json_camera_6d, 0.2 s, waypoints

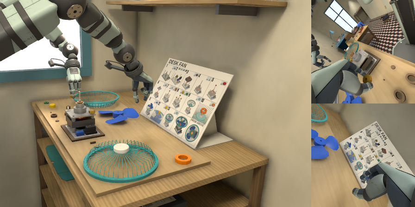R -52 -17 1078, -4 95 30, 67 -19 72, 17, tips 12 19 104, 13 60 106, 5 37 62, -9 34 55. L -356 -37 1262, -4 96 29, -42 -28 86, 10, tips 13 -24 105, 12 -56 105, 6 -37 54, -8 -35 48. Base. Camera 469, 4 -95 -30
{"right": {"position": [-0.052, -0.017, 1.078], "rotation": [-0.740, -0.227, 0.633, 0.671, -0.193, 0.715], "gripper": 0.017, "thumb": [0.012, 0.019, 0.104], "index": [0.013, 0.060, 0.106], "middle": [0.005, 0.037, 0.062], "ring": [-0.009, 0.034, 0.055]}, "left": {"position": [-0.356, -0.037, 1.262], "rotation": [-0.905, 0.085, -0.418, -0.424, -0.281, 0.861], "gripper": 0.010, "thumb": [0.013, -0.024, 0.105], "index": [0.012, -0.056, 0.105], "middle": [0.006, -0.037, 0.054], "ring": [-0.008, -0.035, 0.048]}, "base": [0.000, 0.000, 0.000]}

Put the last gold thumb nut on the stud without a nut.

{"right": {"position": [-0.052, -0.017, 1.078], "rotation": [-0.740, -0.227, 0.633, 0.671, -0.194, 0.715], "gripper": 0.017, "thumb": [0.012, 0.019, 0.105], "index": [0.012, 0.060, 0.105], "middle": [0.005, 0.037, 0.062], "ring": [-0.008, 0.033, 0.055]}, "left": {"position": [-0.349, -0.038, 1.210], "rotation": [-0.931, 0.052, -0.361, -0.360, -0.284, 0.889], "gripper": 0.000, "thumb": [0.013, -0.032, 0.102], "index": [0.014, -0.048, 0.103], "middle": [0.006, -0.038, 0.053], "ring": [-0.008, -0.036, 0.047]}, "base": [0.000, 0.000, 0.000]}
